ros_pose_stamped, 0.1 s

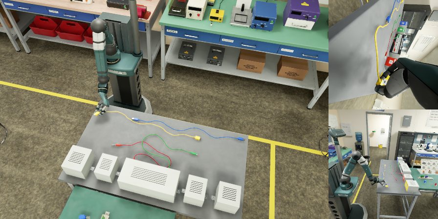R 555 100 915, 73 -39 -56, 47 88 0, 7, tips 16 31 124, 17 62 125, 7 45 63. Base. Camera 1487 837 2369, -59 -17 -79, -28 96 0
pose: {position: {x: 0.5547, y: 0.1001, z: 0.9146}, orientation: {x: 0.213, y: 0.856, z: -0.113, w: 0.457}}
gripper: {position: 0.0073}
thumb: {thumb_x: 0.0160, thumb_y: 0.0314, thumb_z: 0.1243}
index: {index_x: 0.0167, index_y: 0.0624, index_z: 0.1254}
middle: {middle_x: 0.0066, middle_y: 0.0449, middle_z: 0.0627}
base: {forward: 0.0000, left: 0.0000, turn_left: 0.000}

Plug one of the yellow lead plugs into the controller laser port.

pose: {position: {x: 0.5554, y: 0.1001, z: 0.9141}, orientation: {x: 0.212, y: 0.857, z: -0.113, w: 0.456}}
gripper: {position: 0.0000}
thumb: {thumb_x: 0.0177, thumb_y: 0.0506, thumb_z: 0.1181}
index: {index_x: 0.0191, index_y: 0.0433, index_z: 0.1183}
middle: {middle_x: 0.0067, middle_y: 0.0449, middle_z: 0.0630}
base: {forward: 0.0253, left: 0.0000, turn_left: 0.000}
